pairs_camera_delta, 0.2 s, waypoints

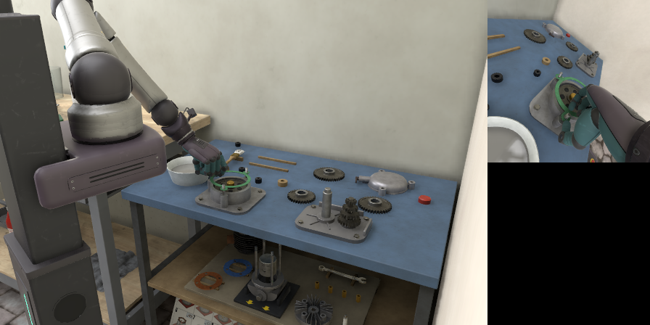R -95 45 1246, 9 88 46, 92 9 -37, 14, tips 17 25 106, 18 62 108, 7 45 64, -10 42 57, -22 41 52. Base. Camera 572, -1 -92 -38

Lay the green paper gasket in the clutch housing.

position x=+0 y=+10 z=+4 rotation rx=-0.6 ry=+0.4 rz=-0.9 grip=-4 thumb thumb_x=+0 thumb_y=+2 thumb_z=-1 index index_x=+1 index_y=-5 index_z=-1 middle middle_x=+0 middle_y=+0 middle_z=+0 ring ring_x=+0 ring_y=+0 ring_z=+0 little little_x=+0 little_y=+0 little_z=+0 | base forward=+0 left=+0 turn_left=+0.0
